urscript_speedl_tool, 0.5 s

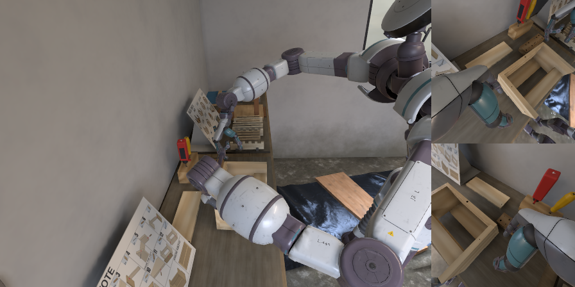R 16 716 1169, 49 83 -27, -87 44 -22, 41, tips 22 16 153, 21 101 154, 9 54 93. L -4 681 754, 65 75 14, 70 -52 -49, 41, tips 21 -16 153, 22 -101 155, 8 -54 93. Base. Camera 1704, -5 49 87, 100 9 0

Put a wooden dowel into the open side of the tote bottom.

speedl(in_tool([-0.031, 0.086, -0.062, -0.64, -0.52, -0.65]), a=5) # right
rq_move(167) # right
set_thumb([0.000, 0.000, 0.000]) # right
set_index([0.000, 0.000, 0.000]) # right
set_middle([0.000, 0.000, 0.000]) # right
speedl(in_tool([0.034, 0.036, -0.076, 0.39, -0.62, 0.68]), a=5) # left
rq_move(166) # left
set_thumb([0.000, 0.000, 0.000]) # left
set_index([0.000, 0.000, 0.000]) # left
set_middle([0.000, 0.000, 0.000]) # left
set_base([0.000, 0.000, 0.000])
